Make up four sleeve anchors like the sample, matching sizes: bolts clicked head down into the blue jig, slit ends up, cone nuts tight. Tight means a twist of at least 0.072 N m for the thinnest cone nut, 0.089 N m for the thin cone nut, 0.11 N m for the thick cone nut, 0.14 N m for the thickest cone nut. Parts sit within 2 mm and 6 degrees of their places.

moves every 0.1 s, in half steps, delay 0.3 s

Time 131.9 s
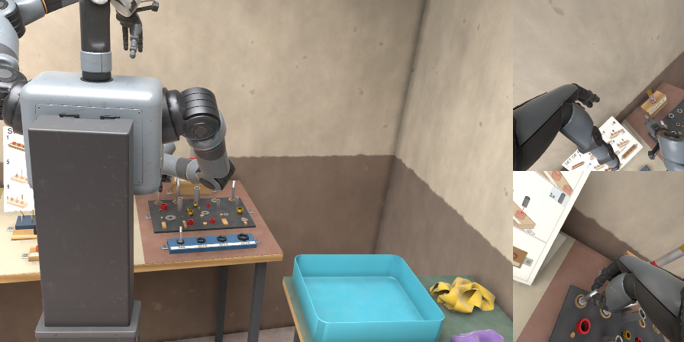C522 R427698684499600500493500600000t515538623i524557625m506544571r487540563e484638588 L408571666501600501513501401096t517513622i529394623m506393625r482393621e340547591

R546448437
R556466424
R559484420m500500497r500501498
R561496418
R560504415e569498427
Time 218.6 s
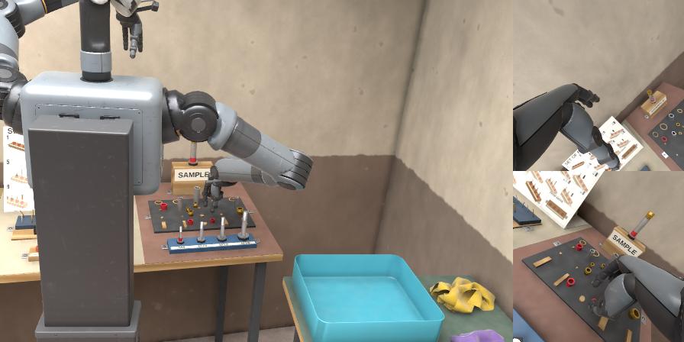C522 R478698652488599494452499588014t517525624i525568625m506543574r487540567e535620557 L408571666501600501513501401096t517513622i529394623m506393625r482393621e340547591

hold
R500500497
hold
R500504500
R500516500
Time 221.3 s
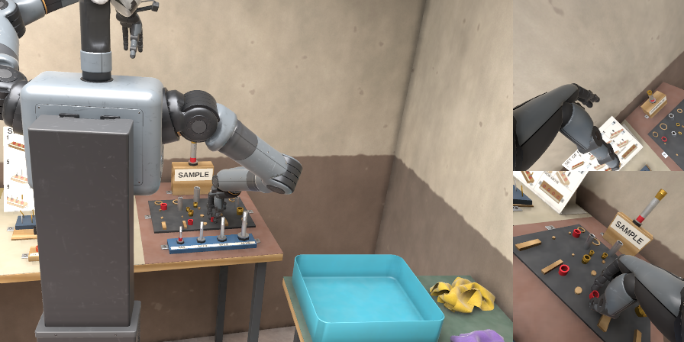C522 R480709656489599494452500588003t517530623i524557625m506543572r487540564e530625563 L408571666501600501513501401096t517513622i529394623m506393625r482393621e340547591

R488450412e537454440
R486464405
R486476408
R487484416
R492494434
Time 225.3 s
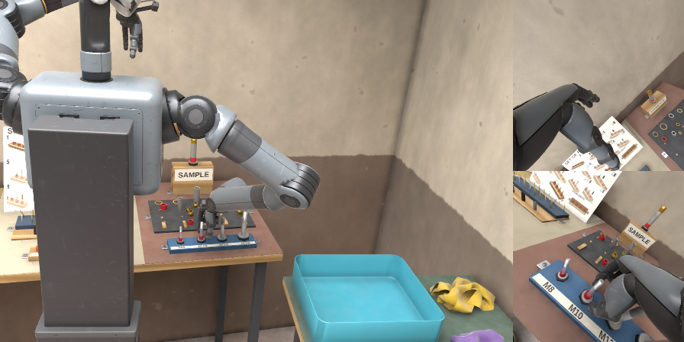C522 R477706622487599494455499589016t517523624i525568625m506543572r487540564e537621534 L408571666501600501513501401096t517513622i529394623m506393625r482393621e340547591

R442502582497512500500r500500501
R436508570498512499500
R444512553501510498500
R457512535500510500500
R478506516
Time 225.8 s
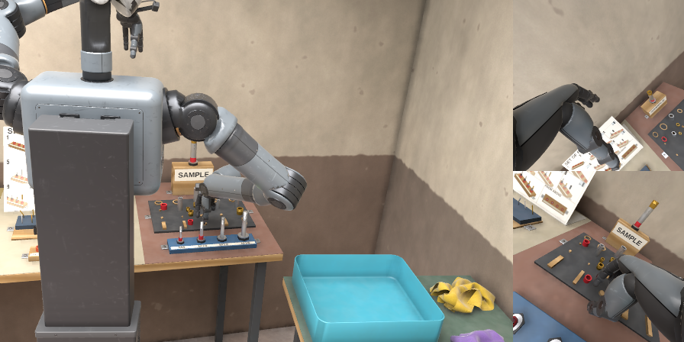C522 R469704643486599494465500594016t517524624i526569625m506543574r487540566e531629547 L408571666500600501513501401096t517513622i529394623m506393625r482393621e340547591

R495502504
hold
hold
R500516500
R500530500
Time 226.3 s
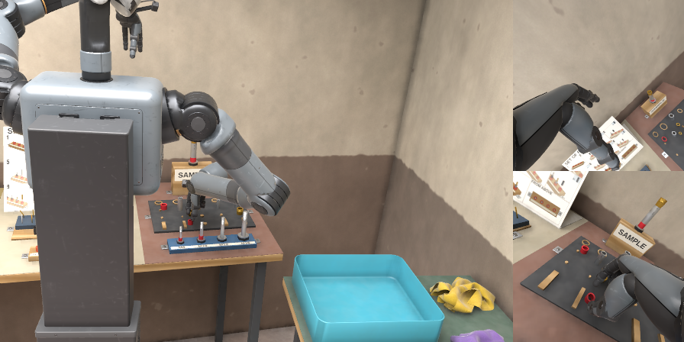C522 R462706649486599495470501595016t517524624i526569625m506543574r487540567e522637554 L408571666501600501513501401096t517513622i529394623m506393625r482393621e340547591

R500530500
R500522500
R500512500
hold
hold
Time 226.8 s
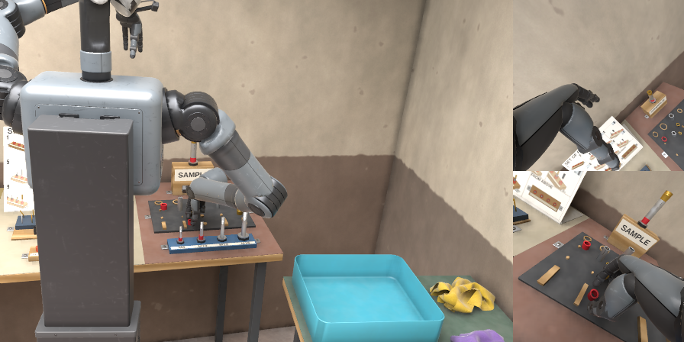C522 R462711650486599495470501595016t517524624i526569625m506543574r487540567e520639554 L408571666501600501513501401096t517513622i529394623m506393625r482393621e340547591

hold
Rt500503500i500497500
Rt500505500i500495500
hold
Rt500505500i500495500
R500502500t500504500i500495500
Rt500505500i500495500
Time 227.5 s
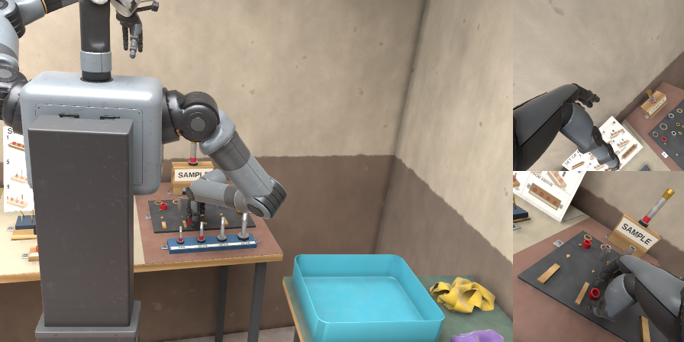C522 R462712649486599495470501595013t517525624i525567625m506543574r487540567e519639554 L408571666501600501513501401096t517513622i529394623m506393625r482393621e340547591

Rt500505500i500495500
Rt500503500
Rt501505498i500496498r500500499
Rt501506498i500495498m500500497r500500497
R500500500t501508498i500494498
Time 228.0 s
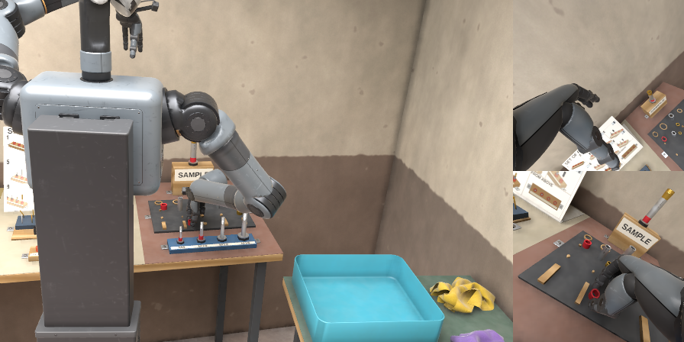C522 R462712649486599495470501595006t517529624i525560625m506543574r487540567e519639554 L408571666501600501513501401096t517513622i529394623m506393625r482393621e340547591

R500488500m500500497r500500497
R503470500m500500497r500500497
R513448492502492501500t501505499
R524432481502484501500r500501498
R543428465500476500500
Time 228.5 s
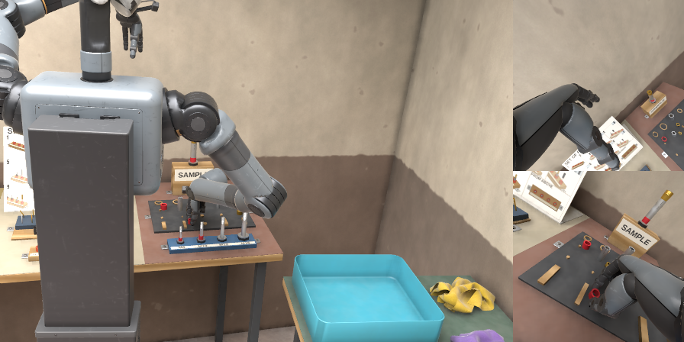C522 R462710649486599495470501595004t516531624i525560625m506543571r487540563e520639554 L408571666501600501513501401096t517513622i529394623m506393625r482393621e340547591

R560432452498472499500r500501500
R572442444498470499500
R577454440499468502500
R574468440499468502500
R568478446497470500500t501506499i499493498m500501499
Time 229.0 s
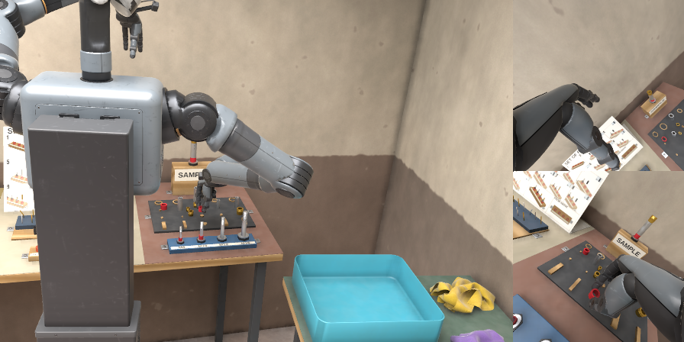C522 R473692641487599493453500588004t516530624i525560625m506543569r487541561e535623551 L408571666501600501513501401096t517513622i529394623m506393625r482393621e340547591

R556488457498474499500
R540494470498478499500r500500499
R522498484497486500500
hold
hold
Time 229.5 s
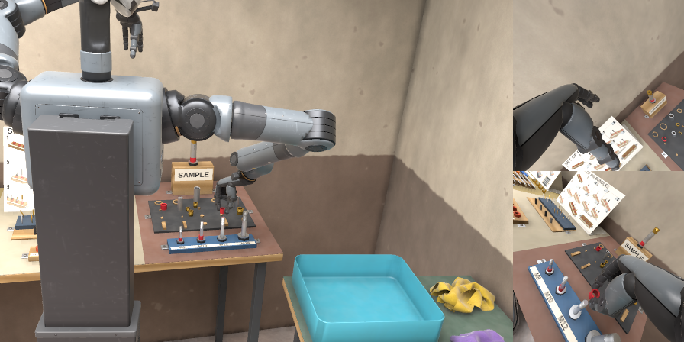C522 R491686627490599490431500573005t516530624i525559625m506544568r487541561e546590549 L408571666501600501513501401096t517513622i529394623m506393625r482393621e340547591

hold
R492504497497500500500
R488510493
R491510496497500500500
R497510498
